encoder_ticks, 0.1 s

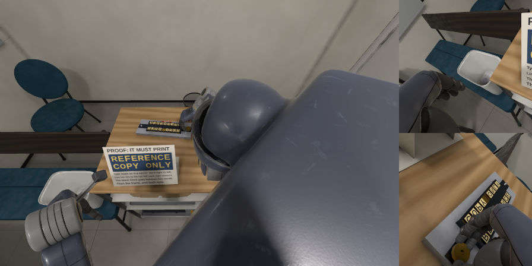R joints 65 38 -10 41 43 -84 -102, 386 -537 40, 0 0 -100, 80 60 0, 20, tips 13 30 124, 24 64 126, 6 64 125, -10 40 60, -21 39 55. L joints -34 17 -6 109 -21 -95 33, 429 3 230, 0 0 -100, -100 0 0, 96, tips 15 12 123, 21 -106 124, 4 -106 125, -13 -107 122, -28 -104 102. Torso joints 720. Base. Head -62 54. Camera 67 -67 772, 27 -52 -81, -88 -47 0
2789,2476,1940,2514,2536,1090,891,20,13,30,124,24,64,126,6,64,125,-10,40,60,-21,39,55,1664,2241,1976,3283,1807,963,2418,96,15,12,123,21,-106,124,4,-106,125,-13,-107,122,-28,-104,102,720,0,0,2048,1342,2663

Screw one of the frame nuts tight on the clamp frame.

2785,2346,1985,2702,2493,1202,1136,5,16,40,121,23,56,124,6,59,124,-10,41,57,-21,39,53,1665,2241,1977,3283,1808,964,2418,96,15,12,123,21,-106,124,4,-106,125,-13,-107,122,-28,-104,102,720,0,0,2048,1343,2662
